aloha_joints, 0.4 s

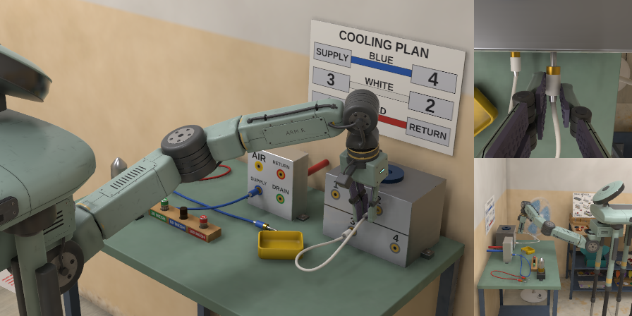R joints 6 106 79 59 -89 -102 -61, 769 -382 129, 20 -2 -98, -9 -100 0, 14. Torso joints 581. Base. Camera -545 -1005 917, 73 54 -42, 59 -81 0
[0.108, 1.857, 1.385, 1.036, -1.551, -1.777, -1.061, 0.12, 0.581, 0.000, 0.000, 0.000]

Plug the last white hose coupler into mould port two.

[0.146, 1.854, 1.402, 0.936, -1.511, -1.755, -0.991, 0.00, 0.581, 0.000, 0.000, 0.000]
